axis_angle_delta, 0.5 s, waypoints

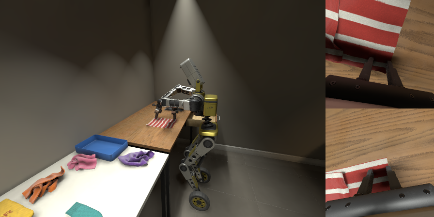R 554 -162 838, 31 1 -95, 3 -100 0, 33. L 320 -169 836, -1 0 -100, 3 -100 0, 33. Base. Camera -75 1284 1430, 33 -90 -29, -94 -34 -3

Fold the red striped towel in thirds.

right position: 0.0 0.0 -0.6
left position: 0.0 0.0 -0.4
base: 0.0 0.0 0.0
